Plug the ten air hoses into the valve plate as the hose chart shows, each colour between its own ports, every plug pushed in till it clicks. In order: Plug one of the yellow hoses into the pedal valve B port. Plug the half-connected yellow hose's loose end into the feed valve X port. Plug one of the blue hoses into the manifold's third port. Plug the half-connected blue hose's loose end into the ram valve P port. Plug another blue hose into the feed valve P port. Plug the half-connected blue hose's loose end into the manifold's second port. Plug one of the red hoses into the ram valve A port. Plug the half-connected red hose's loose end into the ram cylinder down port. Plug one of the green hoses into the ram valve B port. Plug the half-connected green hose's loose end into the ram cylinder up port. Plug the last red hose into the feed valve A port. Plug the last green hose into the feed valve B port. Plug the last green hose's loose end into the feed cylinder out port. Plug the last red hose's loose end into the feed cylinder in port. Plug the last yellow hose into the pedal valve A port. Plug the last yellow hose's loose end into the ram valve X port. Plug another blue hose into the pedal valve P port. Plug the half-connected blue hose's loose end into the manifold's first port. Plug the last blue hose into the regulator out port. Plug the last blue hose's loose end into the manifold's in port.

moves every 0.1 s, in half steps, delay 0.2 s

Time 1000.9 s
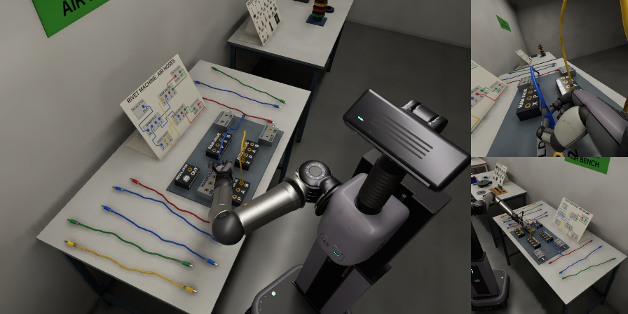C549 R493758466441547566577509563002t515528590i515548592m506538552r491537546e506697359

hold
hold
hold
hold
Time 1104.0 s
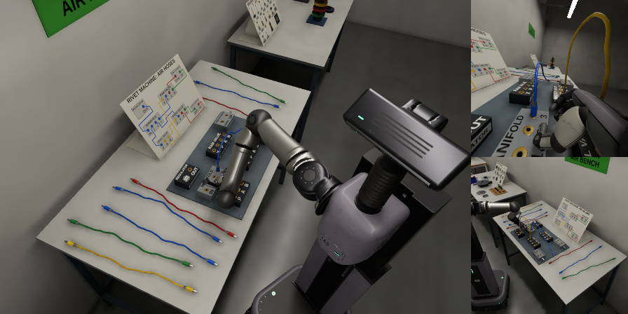C549 R497761455456568559564478574015t514520590i514559591m505536562r492534555e530686454

R491398527484498512500e591440534
R488380532483496513500
R487370534480496514500
R484366535479496516500
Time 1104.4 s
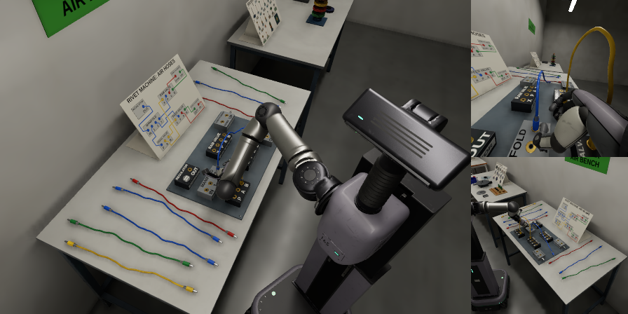C549 R496747459452571552564488576015t514520590i514559591m505536562r492534555e544677459

R486366536479496516500
R487370534482496515500e596478502
R488380532483496513500e580482498
R488394528486498513500
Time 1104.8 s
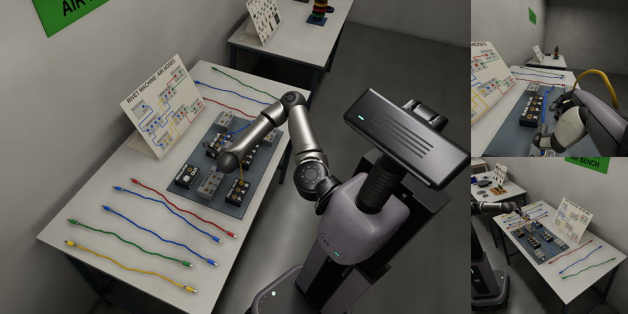C549 R493727465446572543563501577015t514520590i514559591m505536562r492534555e563671462

R490412522487498511500
R492442514
hold
R498490499499500502500
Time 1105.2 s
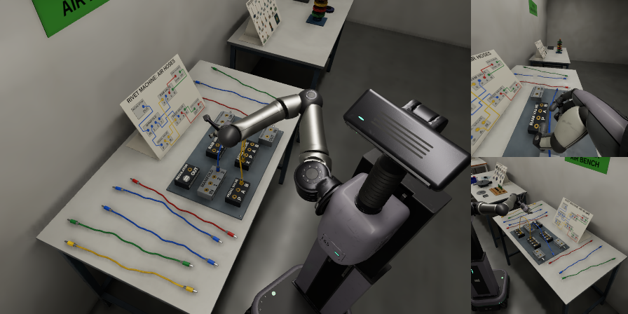C549 R491710469441572536562512578015t514520590i514559591m505536562r492534555e571670461

R499496497
hold
hold
B501498497
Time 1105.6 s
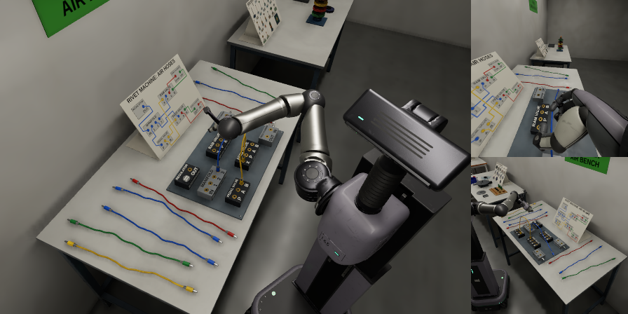C549 R491708470440572535561514578015t514520590i514559591m505536562r492534555e572670461

B506493486
B512486471
B518479456
B522472444
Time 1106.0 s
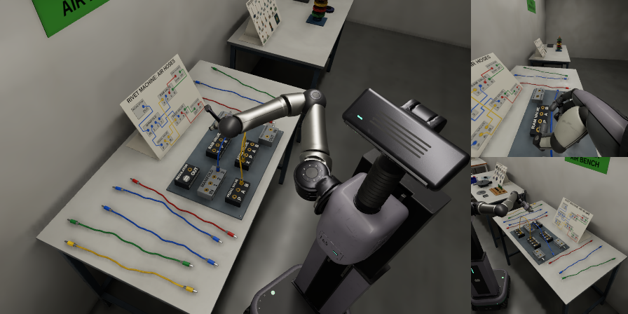C549 R492708475441571538564514575015t514520590i514559591m505536562r492534555e572670463

B526467434
B528464427
B529462424
B528462424
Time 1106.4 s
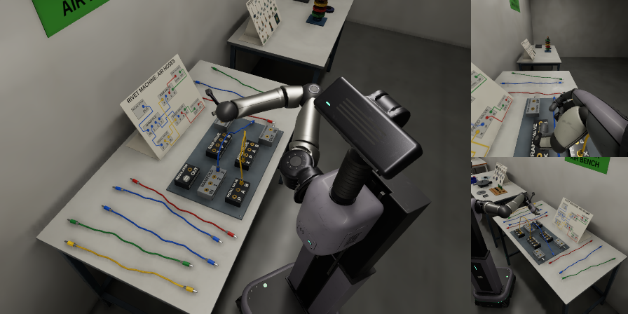C549 R496708499449571548577514562015t514520590i514559591m505536562r492534555e573670473

B527465429
B524469437
B521474447
B515481460
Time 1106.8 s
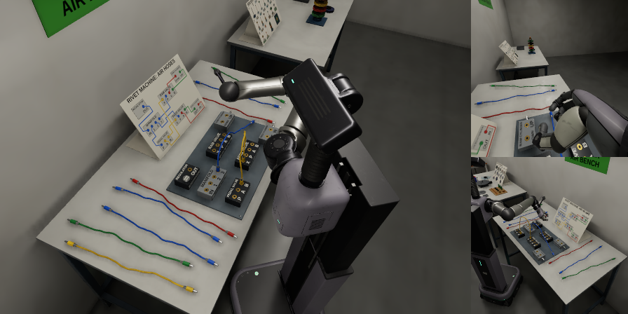C549 R508708526461572558589514544015t514520590i514559591m505536562r492534555e577670483

B509489476
hold
hold
hold
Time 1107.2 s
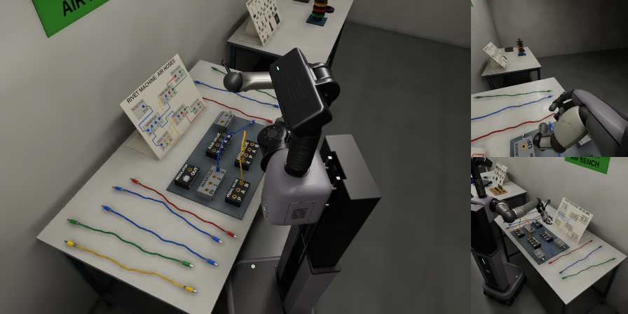C549 R513708533464572560591514538015t514520590i514559591m505536562r492534555e580670486

hold
hold
R490492510494498494500
R483488518488496488500
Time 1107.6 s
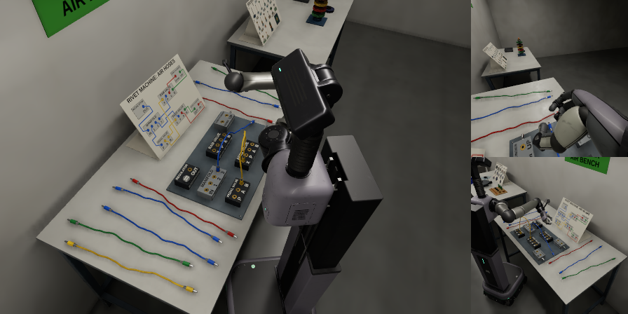C549 R513708533464571560591514538015t514520590i514559591m505536562r492534555e580670486

R477510528478490478500
R476546530474486469500
R484580523476478461500
R494598510482470455500
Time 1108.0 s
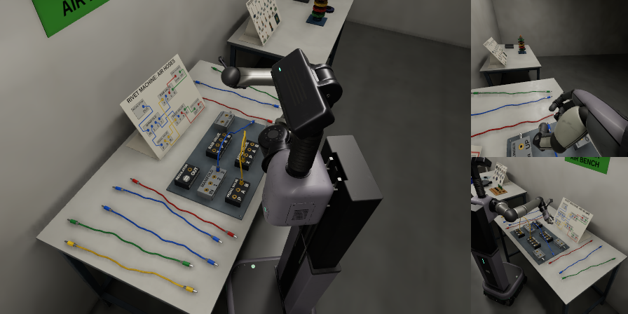C549 R510712537471582549590507542015t514520590i514559591m505536562r492534555e574670489

R506602497489462455500
R513596486493456457500e482484503
R514588480498450460500
R512580479500444461500
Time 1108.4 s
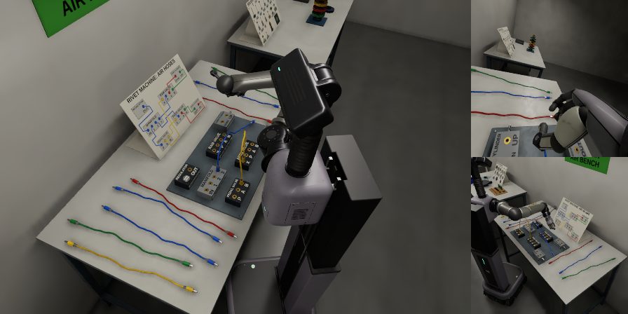C549 R510727537483590539581490558015t514520590i514559591m505536562r492534555e569669492

R508570479502438464500
R503562483501434466500
R497552485502432469500
R493546489502430469500
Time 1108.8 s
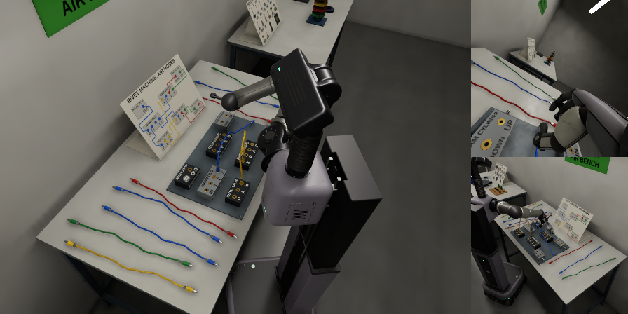C549 R512740534490593535553475581015t514520590i514559591m505536562r492534555e568666491

R486540492504428470500
R483536497504428470500e488478497
R480530502504426472500e486478496
R480526507503426471500e489480496
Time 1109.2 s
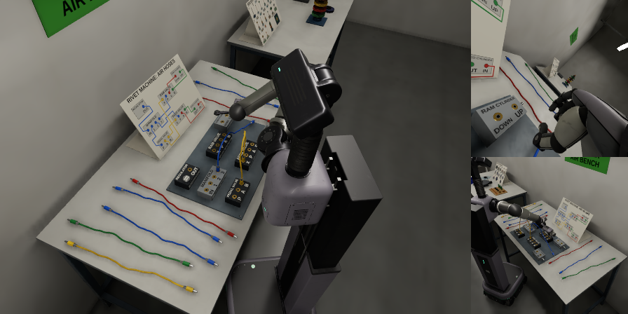C549 R511747533493594534511467594015t514520590i514559591m505536562r492534555e567663491

R481520512504428470500
R485516517505428468500
R492512525504430465500
R502506532505432464500
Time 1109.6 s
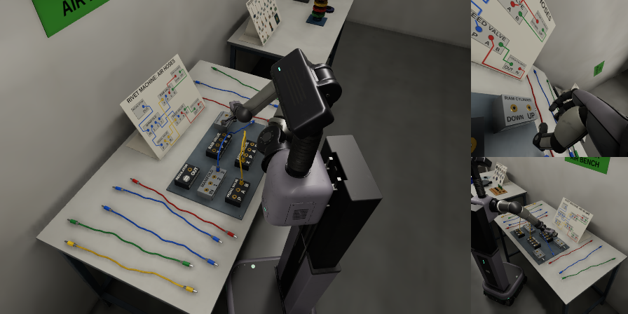C549 R508751535496594533466467588015t514520590i514559591m505536562r492534555e565660490

R521502540505436459500
R539498544505442456500
R564498544505452456500
R583500541505462456500
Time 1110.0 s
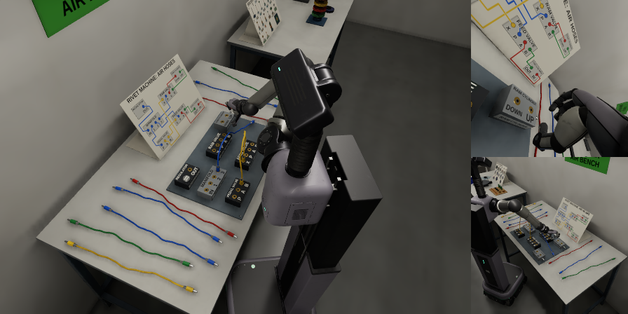C549 R512752543506593536426480565015t514520590i514559591m505536562r492534555e564656488

R592510528503476463500
R591520518499486469500
R575532507499494478500
R555536502499498486500
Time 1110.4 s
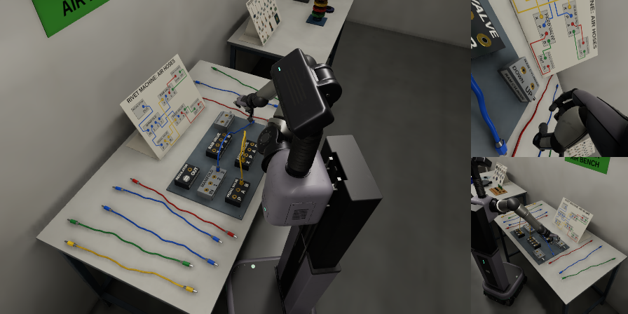C549 R527754548519590539415496553015t514520590i514559591m505536562r492534555e566654487

R532528498
R514516496500500496500
hold
hold
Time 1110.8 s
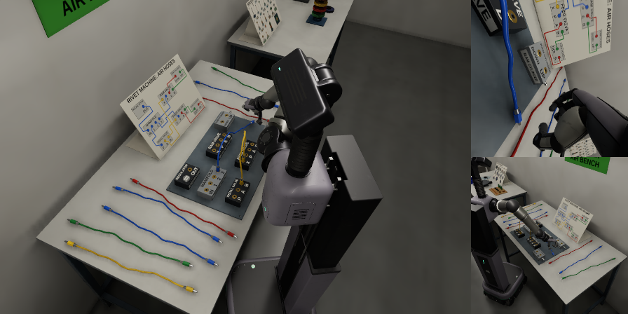C549 R533759548523589539415500552015t514520590i514559591m505536562r492534555e568657487

R497498498500500500500
hold
R497508498499500502500
R499528497496498502500
R499546497494498503500
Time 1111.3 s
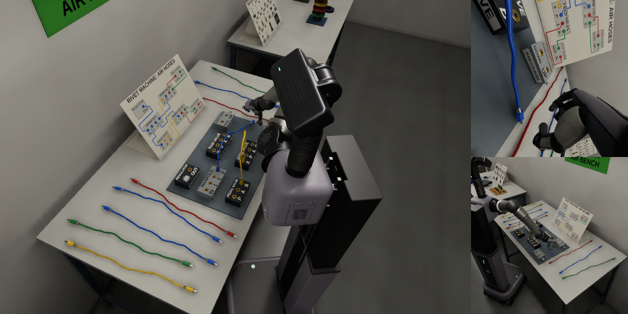C549 R533759548524589539415500552015t514520590i514559591m505536562r492534555e567657488

R499556497494496503500
R498554496
R499548495496498502500
R499540495
